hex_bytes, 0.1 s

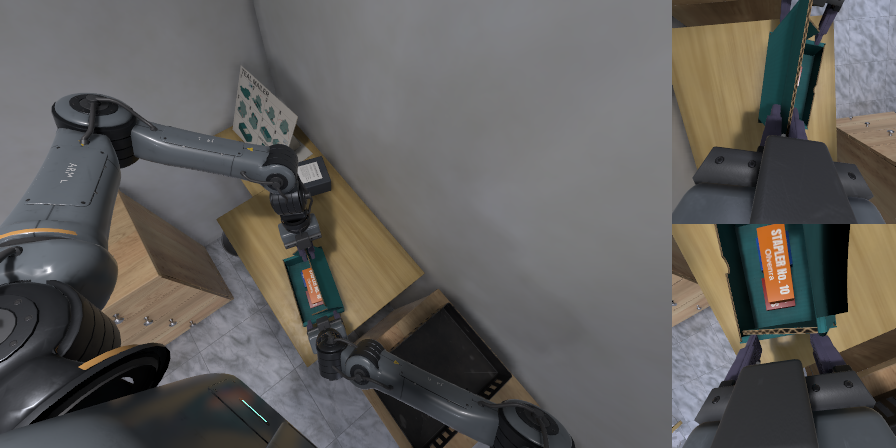R -37 859 35, -15 90 41, 94 0 34, 70. L -78 724 204, 12 93 -35, -94 0 -34, 12. Base. Head 35 68. Camera 941, 0 93 38, 100 0 0

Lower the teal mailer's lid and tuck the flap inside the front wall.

8008008008008008004037FC7FE7FC8167F880CDFA800800800800800
